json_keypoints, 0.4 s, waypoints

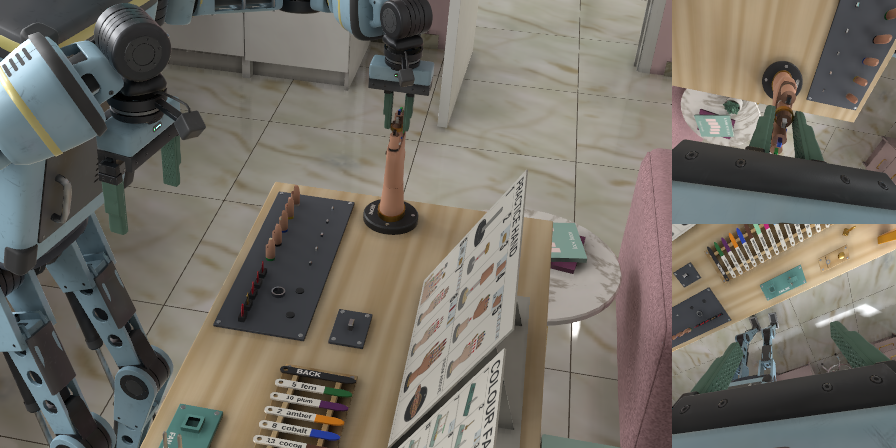R 401 -322 430, 0 0 -100, 0 -100 0, 110. L 487 378 220, -1 0 -100, -98 -19 1, 23. Base. Camera 1004 -1190 1100, -31 77 -56, 92 39 3
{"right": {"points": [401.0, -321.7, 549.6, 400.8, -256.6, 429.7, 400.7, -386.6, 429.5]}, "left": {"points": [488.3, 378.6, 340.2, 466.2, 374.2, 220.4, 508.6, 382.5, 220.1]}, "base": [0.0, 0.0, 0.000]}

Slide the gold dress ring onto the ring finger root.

{"right": {"points": [401.2, -321.5, 549.5, 400.9, -256.4, 429.6, 400.9, -386.4, 429.4]}, "left": {"points": [488.4, 378.7, 310.0, 477.7, 376.5, 190.1, 497.7, 380.4, 190.0]}, "base": [-0.2, 0.2, 0.000]}
